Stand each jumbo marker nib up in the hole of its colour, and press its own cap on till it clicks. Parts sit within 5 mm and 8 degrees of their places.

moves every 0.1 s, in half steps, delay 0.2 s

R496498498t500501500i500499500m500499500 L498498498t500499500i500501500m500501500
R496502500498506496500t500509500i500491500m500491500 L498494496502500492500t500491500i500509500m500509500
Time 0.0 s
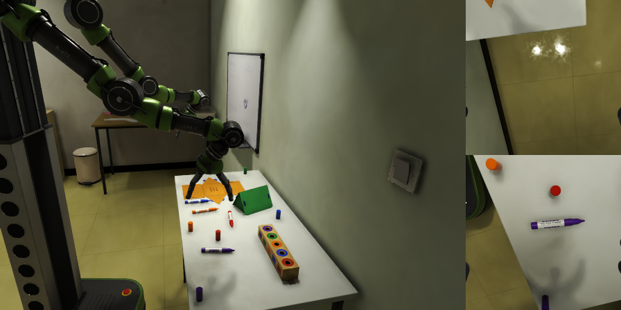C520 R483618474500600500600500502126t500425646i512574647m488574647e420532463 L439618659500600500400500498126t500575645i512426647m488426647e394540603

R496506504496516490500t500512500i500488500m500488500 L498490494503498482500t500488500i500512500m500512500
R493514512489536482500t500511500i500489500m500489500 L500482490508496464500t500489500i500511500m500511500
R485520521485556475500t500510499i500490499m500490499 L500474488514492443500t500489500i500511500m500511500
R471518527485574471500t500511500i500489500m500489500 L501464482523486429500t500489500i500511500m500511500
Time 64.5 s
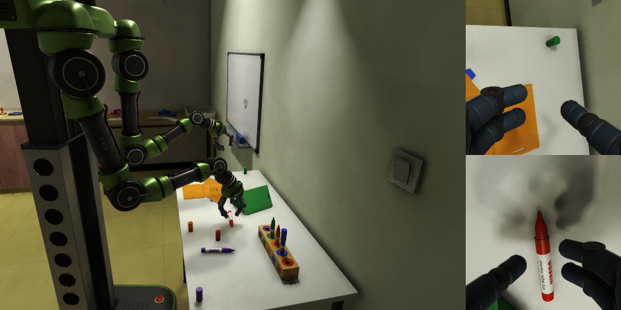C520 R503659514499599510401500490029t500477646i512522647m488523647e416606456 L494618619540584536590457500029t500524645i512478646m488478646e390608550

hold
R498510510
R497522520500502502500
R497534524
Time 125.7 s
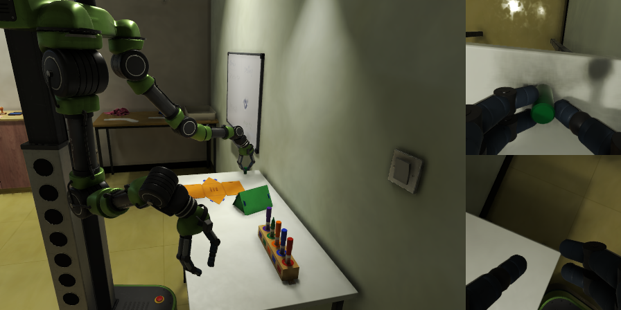C520 R484627399522593472425498434028t500477646i512522646m488523647e392608447 L523664652500600500597500524009t500515644i512488646m488489646e442586593

L498472496500502500500t500479490
L499446484500506500500t500480490
L502418456500512502500
L507396426500516502500
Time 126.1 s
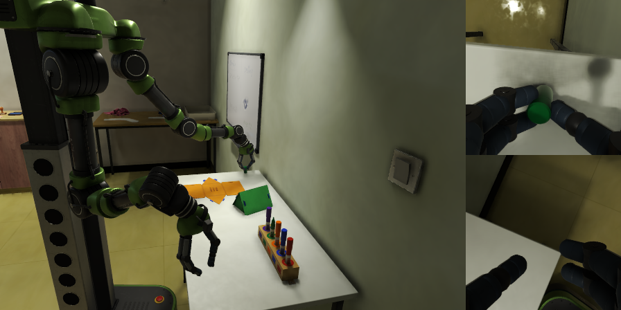C520 R485627399522593472425498434028t500477646i512522646m488523647e392608447 L523661651500600500597500523007t500513644i512487647m488489646e441587592

L508384396500518502500t500478489i500523489m500519490
L512378376500520502500t500477487i500524488m500521489
L511378364500522502500
L511382358500522502500t500477488m500520490
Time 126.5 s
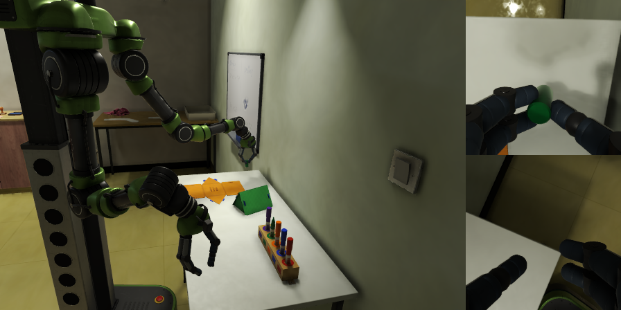C520 R484627399522593472425498434028t500477646i512522646m488523647e392608447 L525644638500600500599500514007t500513644i512487646m488490646e437593584

L511392352500524502500
L513402345500526502500
L515414339500528502500
L516428331498528504500
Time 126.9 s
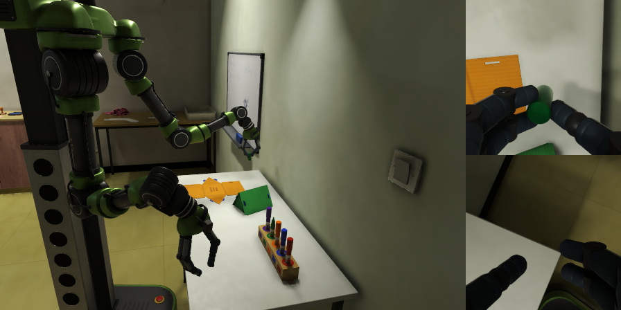C520 R484627399522593472425498434028t500477646i512522646m488523647e392608447 L527626615499600501600501501007t500512643i512487646m488490646e437596575

L516446325498530504500
L516460321498530504500
L516474321500530502500
L516484319500530502500
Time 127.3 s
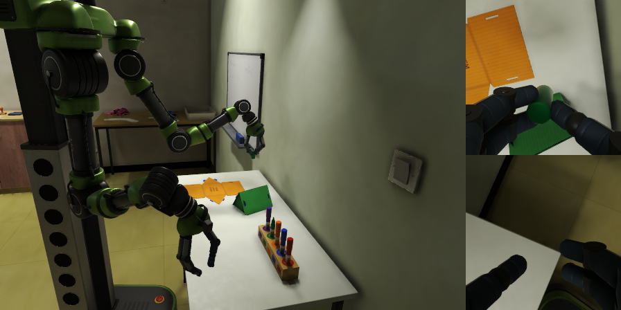C520 R485627399522593472425498434028t500477646i512522646m488523647e392608447 L530617588498600502599502485007t500512643i512487646m488490646e438597567

L518492319500532502500
L516498319500532502500
L516500319498532502500
L516502319498532502500
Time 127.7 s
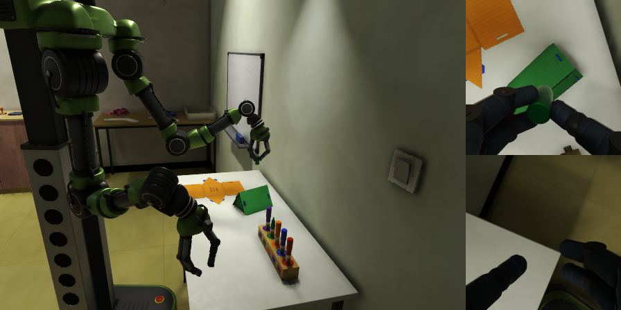C520 R484627399522593472425498434028t500477646i512522646m488523647e392608447 L533615560497600503595504469007t500512643i512487646m488490646e440597557

L516504319498532502500
L516510319500530502500
L516514319500530502500t500478489i500525487
L516520319500530502500
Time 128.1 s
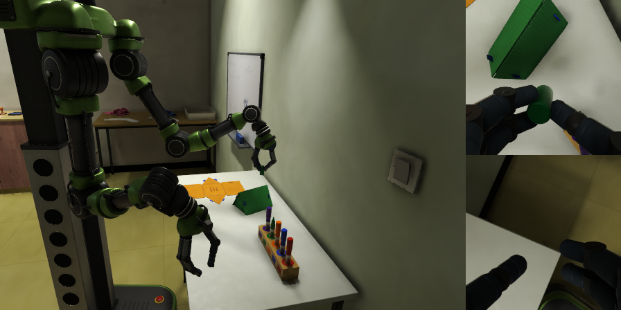C520 R485628399522593472425498434028t500477646i512522646m488523647e392608447 L536616531496600504588505453007t500512643i512487646m488490646e444595547

L516522321498530500500
L516526323498530500500
L516530325498528500500
L515532339500526502500
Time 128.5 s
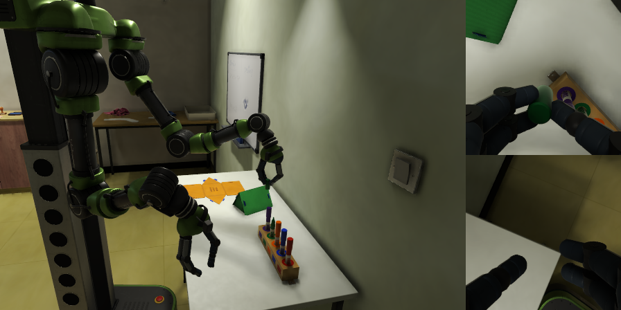C520 R485628399522593472425498434028t500477646i512522646m488523647e392608447 L539619502495600505579507439007t500513644i512487646m488490646e449590536

L508538378500522502500
L503540422498518500500
L501530464
hold
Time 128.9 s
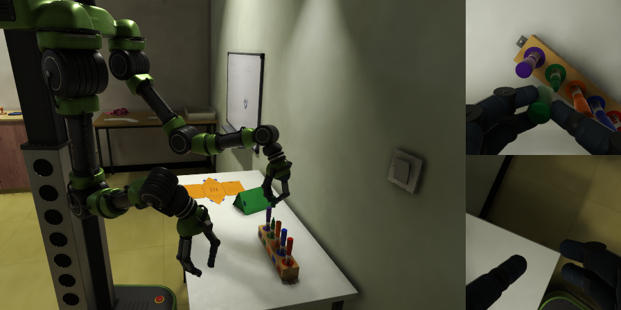C520 R485628399522593472425498434028t500477646i512522646m488523647e392608447 L541625480495600506570508429007t500513644i512487646m488490646e454583526

hold
hold
L498500502500500500500
hold
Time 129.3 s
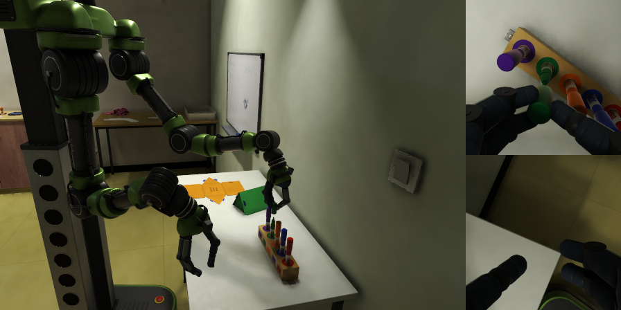C520 R484628399522593472425498434028t500477646i512522646m488523647e392608447 L541628478495600505568507427007t500513644i512487646m488490646e454582526

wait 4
L498498504
hold
hold
hold
L498512502504500500500
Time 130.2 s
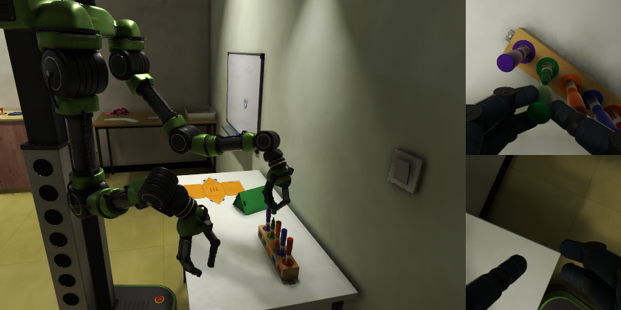C520 R485628399522593472425498434028t500477646i512522646m488523647e392608447 L541628478495600505568507427007t500513644i512487646m488490646e454582526

L498528502508500500500
L498542502508500500500
L498546502
L498548502
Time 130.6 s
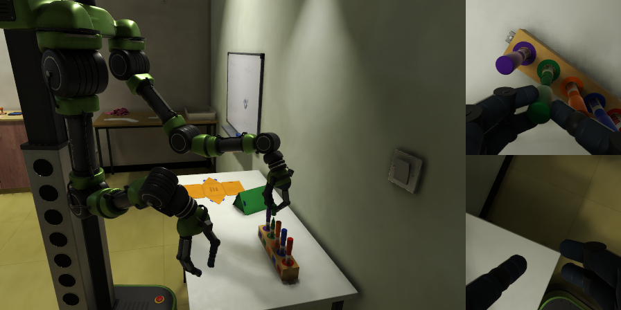C520 R484628399522593472425498434028t500477646i512522646m488523647e392608447 L541630479495600508568509428007t500513644i512487646m488490646e454582525

L498546502
L498542502
L496538502500500500500
L498532502t500479489i500526486m500521489
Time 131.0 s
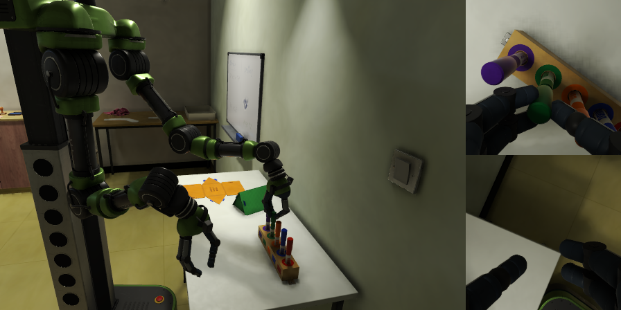C520 R485628399522593472425498434028t500477646i512522646m488523647e392608447 L541639479495599509568510428007t500513644i512487646m488490646e454582525

L494536504
L496534504
L494528504t500475487i500521490m500519491
R502500502 L496502504
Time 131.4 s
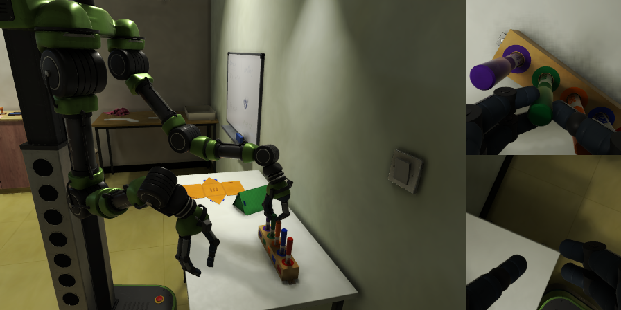C520 R484627399523593472425498434028t500477646i512522646m488523647e392608447 L542640478496600509568509428007t500514643i512489645m488491644e455581524

L494480504
L496476504
L496476504
hold
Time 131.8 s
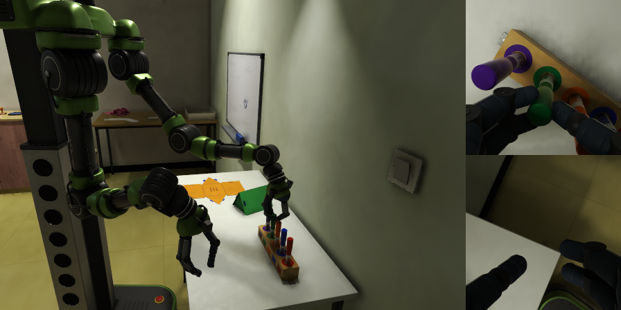C520 R485628399522593472425498434028t500477646i512522646m488523647e393608447 L541640479495599509568510428007t500513643i512487646m488491645e454582525

L494490502
hold
hold
hold
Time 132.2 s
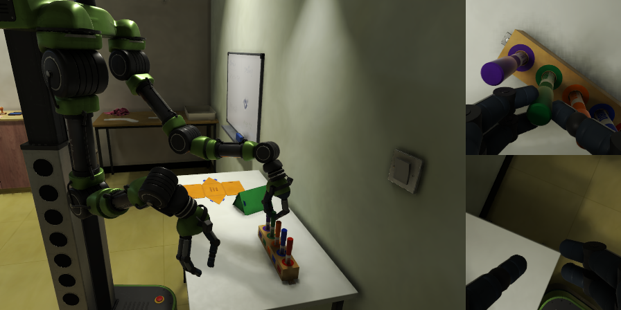C520 R484627399522593472425498434028t500477646i512522646m488523647e392608448 L541637479495599509568510428007t500513643i512487646m488491645e454582525

hold
L500498500
hold
hold
